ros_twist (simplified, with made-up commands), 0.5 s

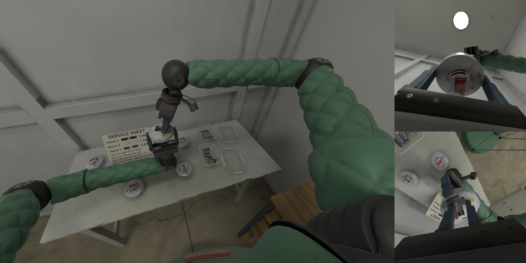R 564 -21 407, 0 31 -95, -93 34 11, 26. L 569 -2 378, 0 0 100, 0 -100 0, 99. Base. Head -17 42. Camera 144 -26 755, 70 -22 -68, -29 -96 0

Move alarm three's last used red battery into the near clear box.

right_twist: {linear: {x: 0.049, y: 0.039, z: 0.035}, angular: {x: -0.46, y: -0.04, z: 0.02}}
right_gripper: {position: 0.026}
left_twist: {linear: {x: 0.001, y: 0.000, z: 0.000}, angular: {x: 0.00, y: 0.00, z: 0.00}}
left_gripper: {position: 0.089}
cmd_vel: {linear: {x: 0.000, y: 0.000}, angular: {z: 0.000}}
head: {pan: 0.00, tilt: 0.00}
